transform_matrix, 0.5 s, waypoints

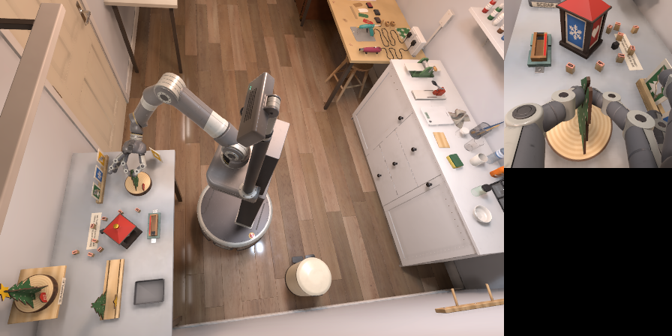R 548 225 149, -16 84 -52, 97 24 8, 0, tips 0 -15 175, 30 95 176, 0 6 177, -30 95 176. Base. Camera -83 646 1477, 3 -45 -89, -95 -30 12
matrix: -0.191 0.969 -0.160 0.548 0.491 0.235 0.839 0.225 0.850 0.081 -0.521 0.149; gripper: 0.000; thumb: 0.000 -0.015 0.175; index: 0.030 0.095 0.176; middle: 0.000 0.006 0.177; ring: -0.030 0.095 0.176
base: 0.000 0.000 0.000

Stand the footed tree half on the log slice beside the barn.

matrix: -0.191 0.968 -0.160 0.547 0.492 0.236 0.838 0.225 0.849 0.081 -0.521 0.147; gripper: 0.014; thumb: 0.000 -0.024 0.175; index: 0.030 0.108 0.169; middle: 0.000 0.018 0.178; ring: -0.030 0.109 0.169
